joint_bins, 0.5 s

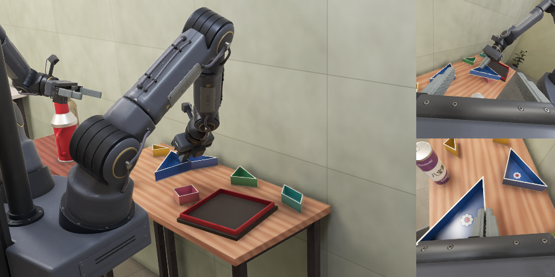R joints 0 54 8 100 48 17 66, 523 6 780, 23 63 -74, 94 -34 1, 2. L joints 42 30 -1 95 54 89 55, 441 305 964, 31 -93 -19, -91 -35 24, 110. Torso joints 454. Camera -597 -1005 1375, 73 59 -34, 61 -79 -7

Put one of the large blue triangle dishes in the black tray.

229 107 191 179 148 76 87 0 128 128 128 128 128 128 128 255 128
